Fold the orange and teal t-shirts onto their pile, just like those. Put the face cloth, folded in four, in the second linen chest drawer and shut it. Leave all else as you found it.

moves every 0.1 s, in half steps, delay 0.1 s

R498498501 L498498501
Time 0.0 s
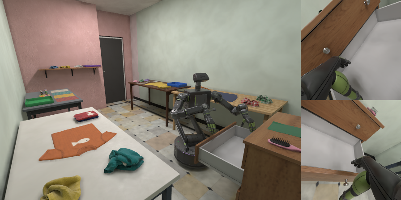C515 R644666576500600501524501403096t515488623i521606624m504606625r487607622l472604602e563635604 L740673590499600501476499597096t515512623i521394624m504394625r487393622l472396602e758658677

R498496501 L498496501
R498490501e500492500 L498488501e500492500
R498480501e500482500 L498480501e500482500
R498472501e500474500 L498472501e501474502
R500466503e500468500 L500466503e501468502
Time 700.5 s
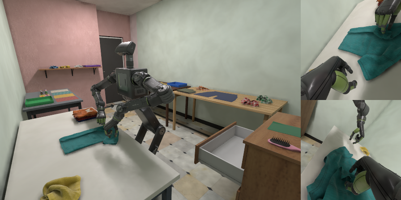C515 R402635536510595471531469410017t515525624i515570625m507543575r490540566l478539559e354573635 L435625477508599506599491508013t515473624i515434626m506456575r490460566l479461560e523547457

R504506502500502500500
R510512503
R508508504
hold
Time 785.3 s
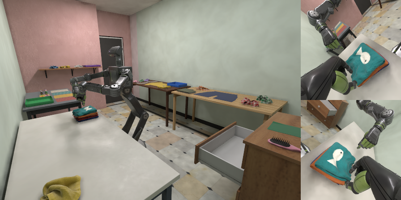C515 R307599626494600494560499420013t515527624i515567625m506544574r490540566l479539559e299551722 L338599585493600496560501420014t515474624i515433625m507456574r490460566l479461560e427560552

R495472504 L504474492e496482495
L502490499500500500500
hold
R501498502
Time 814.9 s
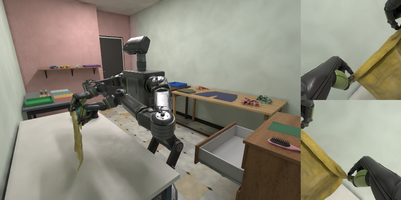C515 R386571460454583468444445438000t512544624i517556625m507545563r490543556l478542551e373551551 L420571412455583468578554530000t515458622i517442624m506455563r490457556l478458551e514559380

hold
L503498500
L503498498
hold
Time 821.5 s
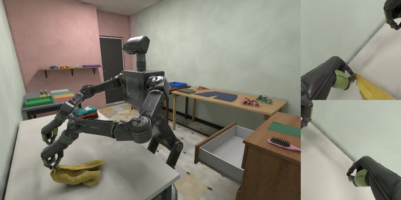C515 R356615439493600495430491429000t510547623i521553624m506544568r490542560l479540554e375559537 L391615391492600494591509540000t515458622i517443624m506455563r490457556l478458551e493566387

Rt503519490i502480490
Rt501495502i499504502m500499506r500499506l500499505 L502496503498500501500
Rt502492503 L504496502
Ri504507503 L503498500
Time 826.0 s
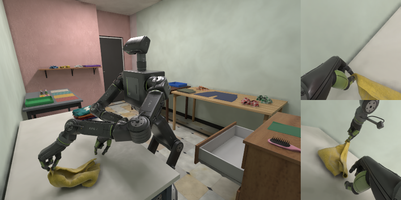C515 R427631439466591476427458447016t515525624i515569625m506543574r490541566l479539559e401588511 L389616389493600495591509540000t515458622i517443624m506455563r490457556l478458551e491566387

hold
R501500502498500504500t501497500i500503500
R503506500493500510500e516518508
R504512499489500515500t500498500e526532518
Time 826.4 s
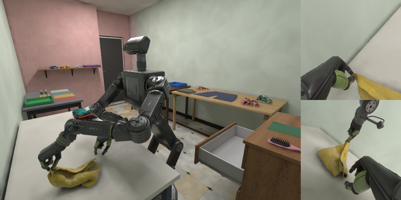C515 R427632439465590475427457447017t515524624i515569625m506543574r490541566l479539559e401588511 L389616389493600495591509540000t515458622i517443624m506455563r490457556l478458551e491566387

R503514500486500518500e529534519
R502514499484500522500e529532516
R500514497482500523500e531530515
R498512497482500523500e531528515
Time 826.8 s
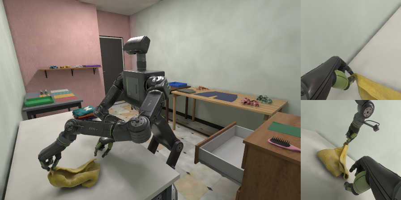C515 R427634437453582467434443452020t515522624i515571625m506543574r490541566l479539559e407595514 L389616389493600495591509540000t515458622i517443624m506455563r490457556l478458551e491566387

R495510496483500525500e531526515
R494508495485500521500e525520511
R491504494491500511500e514512509
R487500492e506506508
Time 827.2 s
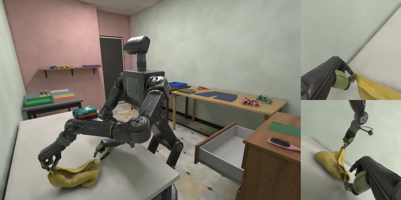C515 R425636436441568458444427460020t515522624i515572625m506543574r490541566l479539559e414601517 L389616389493600495591509540000t515458622i517443624m506455563r490457556l478458551e491566387

R484498492e501504509
R483498490e500502507
R484498492e502502506
R489498495e501502504
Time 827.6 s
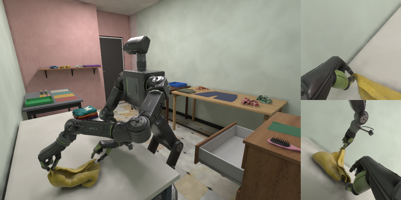C515 R422637433439567457446426461020t515522624i515572625m506543574r490541566l479539559e415602519 L389616389493600495591509540000t515458622i517443624m506455563r490457556l478458551e491566387

hold
hold
hold
Rt500506500i499496500
hold
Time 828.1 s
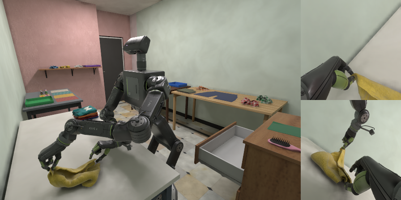C515 R421637432440567457446426461020t515523624i515571625m506543574r490541566l479539559e415602520 L389616389493600495591509540000t515458622i517443624m506455563r490457556l478458551e491566387

R500496500t500506500i500495500
Rt500505500i500495500
Rt500504500i500495500
Rt500504500i500495500
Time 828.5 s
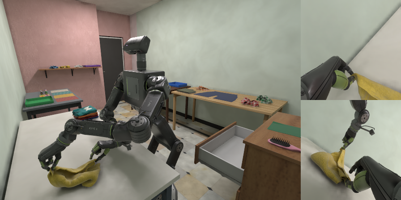C515 R421636432440567457446426461009t515530625i515566625m506543574r490541566l479539559e415602519 L389616389493600495591509540000t515458622i517443624m506455563r490457556l478458551e491566387

Rt500504500i501495500
Rt500505500i501495500
Rt500505500i501495500
Rt500505500i500495500
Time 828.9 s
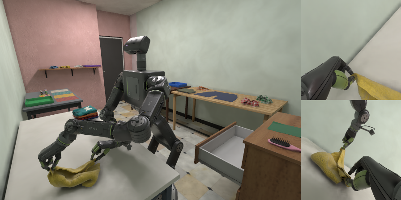C515 R421636432440567457446426461001t515535625i516560626m506543574r490541566l479539559e415602519 L389616389493600495591509540000t515458622i517443624m506455563r490457556l478458551e491566387

Rt500505500i500495500
Rt500505500i501494500
Rt500506500i501494500
Rt500508499i501492498
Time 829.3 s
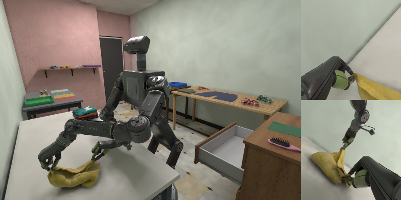C515 R421636432440567457446426461000t515539625i516556627m506543574r490541566l479539559e415602519 L389616389493600495591509540000t515458622i517443624m506455563r490457556l478458551e491566387

Ri501494498
Rt501517493i503481493m500500499r500500499l500500499
Rt503531485i506467484m500500497r500500497l501500497
Rt505540476i509457474
Rm500500497r500500497l501501497
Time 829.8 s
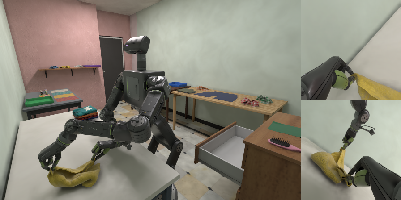C515 R421636432440567457446426461000t515540625i516555626m506543573r490541565l479539558e415602519 L389616389493600495591509540000t515458622i517443624m506455563r490457556l478458551e491566387

Rt505540477i509459475m500500497r500500497l501500498
R500496503m500500497l500500498
Rm500500497r499500497l500500498
R498496501m500500497l500500498
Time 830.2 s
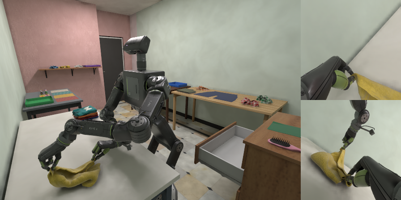C515 R421636432440567457446426461000t515541625i516555626m506543569r491540561l479539555e415602519 L389616389493600495591509540000t515458622i517443624m506455563r490457556l478458551e491566387

R500496500m500500497r500501497l500501498
Rm500500497l500501498
R500496503m500501498r500501498
R500496503m500501498l500501499
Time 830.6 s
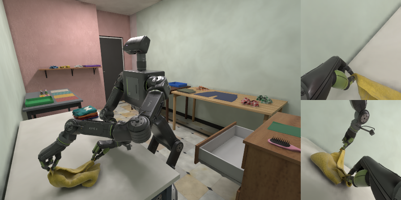C515 R420636432440567457446426461000t515541625i516555626m506543565r490541558l479540552e415602519 L389616389493600495591509540000t515458622i517443624m506455563r490457556l478458551e491566387

Rm500501499r499501499l500501499
Rm500501499
Rr500501499
Rr500501499
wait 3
R496484505502498499500 L503490500
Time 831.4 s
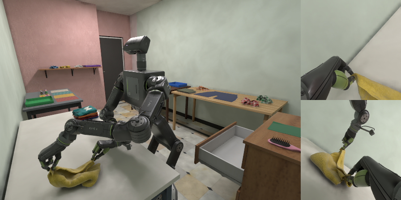C515 R420636432440567457446426461000t515541625i516555626m506545563r490543556l478542551e415602519 L389616389493600495591509540000t515458622i517443624m506455563r490457556l478458551e491566387

R493470508504494495500 L504482499
R493462510505492494500 L506476498498500501500
R491460511505494494500 L507474500
R489458513505492494500 L510472500498500501500
